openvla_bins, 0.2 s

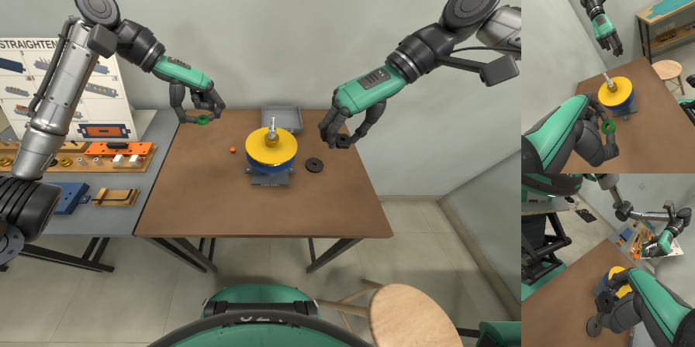R 174 -73 383, 0 60 80, -99 11 -9, 35, tips 15 21 124, 24 71 125, 6 70 125, -10 43 56, -22 41 51. L -131 -118 416, 5 72 69, -96 22 -17, 12, tips 18 -28 107, 17 -64 108, 7 -45 63, -11 -42 56, -22 -42 51. Base. Head 0 45. Camera 1267, 0 -60 -80

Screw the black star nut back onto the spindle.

142 105 122 129 143 147 54 128 128 128 128 128 128 128 128 128 128 128 128 128 128 128 145 116 113 128 128 128 0 128 128 128 128 128 128 128 128 128 128 128 128 128 128 128 128 128 128 128 128
